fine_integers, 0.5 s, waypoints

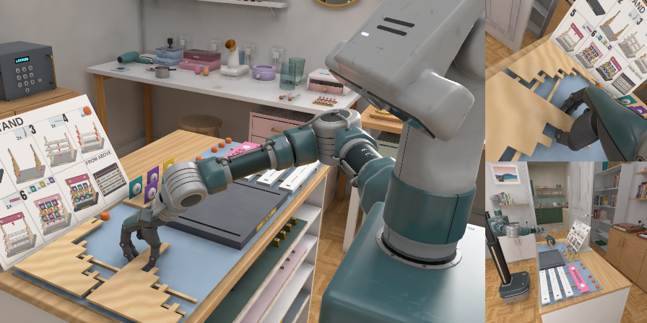R 588 -219 26, -1 0 -100, 100 1 -1, 33, tips 15 22 124, 24 69 126, 6 72 125, -10 40 66, -21 39 59. Base. Camera 36 422 624, 41 -82 -40, -88 -47 4
58818,-21854,2642,-22102,-22226,178,3315,1524,2231,12438,2390,6883,12571,595,7209,12492,-1003,4001,6586,-2150,3928,5930,0,0,0

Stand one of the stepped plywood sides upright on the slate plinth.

58803,-21861,2612,-22032,-22262,51,1421,1910,6084,10989,2138,5108,11932,534,5334,11784,-990,3993,5871,-2053,3993,5435,-4,-36,-1
